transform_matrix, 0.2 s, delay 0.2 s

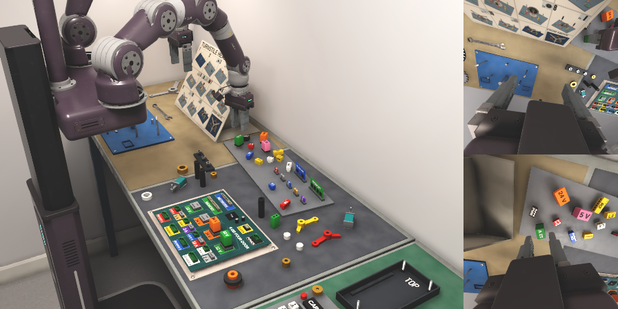R 509 -38 91, -1 0 -100, 30 -96 0, 34. L 388 148 288, 0 0 -100, 0 -100 0, 94. Base. Camera -301 -1407 846, 43 76 -48, 86 -51 -3
right matrix: 0.955 0.297 -0.008 0.509 0.297 -0.955 -0.004 -0.038 -0.009 0.002 -1.000 0.091; gripper: 0.034
left matrix: 1.000 0.000 -0.002 0.388 0.000 -1.000 0.000 0.148 -0.002 0.000 -1.000 0.288; gripper: 0.094
base: 0.000 0.000 0.000

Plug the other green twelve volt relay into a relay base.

right matrix: 0.953 0.304 0.002 0.511 0.304 -0.953 0.006 -0.036 0.004 -0.005 -1.000 0.088
left matrix: 1.000 0.000 -0.002 0.387 0.000 -1.000 0.000 0.148 -0.002 0.000 -1.000 0.289
